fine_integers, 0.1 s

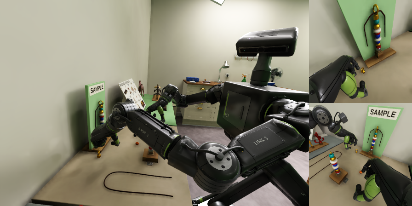R 450 -91 110, -5 50 -86, 99 10 0, 25, tips 16 19 107, 16 75 108, 6 44 74, -10 40 66, -22 39 60. L 651 51 71, -6 -30 -95, -98 18 0, 23, tips 17 -20 107, 17 -73 108, 6 -44 74, -10 -40 66, -22 -39 59. Base. Camera 494 584 408, -5 -96 -26, -100 4 6
44953,-9086,11008,-18138,-20093,-4983,2485,1589,1919,10660,1631,7456,10763,599,4351,7413,-1013,4049,6594,-2175,3924,5966,65139,5110,7087,18430,-22188,2859,2345,1651,-2019,10653,1676,-7338,10779,639,-4390,7437,-985,-3995,6584,-2157,-3872,5930,0,0,0

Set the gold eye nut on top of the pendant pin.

44969,-9083,11005,-18124,-20089,-4997,2503,1583,1927,10660,1636,7541,10770,624,4378,7378,-1014,4049,6608,-2151,3926,5971,68306,4575,3903,18212,-22850,2535,2340,1611,-1984,10654,1590,-7368,10771,640,-4391,7447,-986,-3995,6597,-2101,-3875,5894,-1,14,3
